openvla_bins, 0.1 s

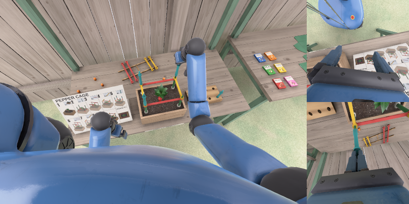R 146 -227 758, -10 -4 99, -98 19 -9, 7. L -198 173 716, 0 44 90, -98 -17 9, 94. Base. Camera 1653, 0 -44 -90

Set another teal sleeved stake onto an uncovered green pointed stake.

127 129 130 128 128 128 0 128 128 128 128 128 128 255 128 128 128
